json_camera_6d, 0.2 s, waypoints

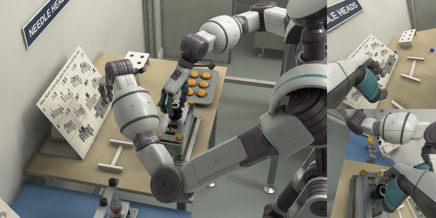R 47 -7 1845, 1 77 64, -76 43 -50, 46, tips 20 24 153, 35 90 155, 9 91 155. L -202 -26 1850, 2 77 64, 61 50 -62, 38, tips 21 -29 153, 34 -87 154, 9 -87 154. Base. Camera 1349, -3 -77 -64
{"right": {"position": [0.047, -0.007, 1.845], "rotation": [0.655, 0.477, -0.586, -0.756, 0.427, -0.497], "gripper": 0.046, "thumb": [0.020, 0.024, 0.153], "index": [0.035, 0.090, 0.155], "middle": [0.009, 0.091, 0.155]}, "left": {"position": [-0.202, -0.026, 1.850], "rotation": [0.796, -0.400, 0.455, 0.605, 0.495, -0.623], "gripper": 0.038, "thumb": [0.021, -0.029, 0.153], "index": [0.034, -0.087, 0.154], "middle": [0.009, -0.087, 0.154]}, "base": [0.000, 0.000, 0.000]}

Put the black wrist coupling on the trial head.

{"right": {"position": [0.048, -0.007, 1.845], "rotation": [0.356, 0.597, -0.719, -0.934, 0.233, -0.270], "gripper": 0.031, "thumb": [0.023, 0.041, 0.150], "index": [0.034, 0.082, 0.153], "middle": [0.009, 0.084, 0.153]}, "left": {"position": [-0.202, -0.026, 1.850], "rotation": [0.796, -0.399, 0.455, 0.605, 0.495, -0.623], "gripper": 0.038, "thumb": [0.021, -0.029, 0.153], "index": [0.033, -0.088, 0.154], "middle": [0.009, -0.087, 0.154]}, "base": [0.000, 0.000, 0.000]}
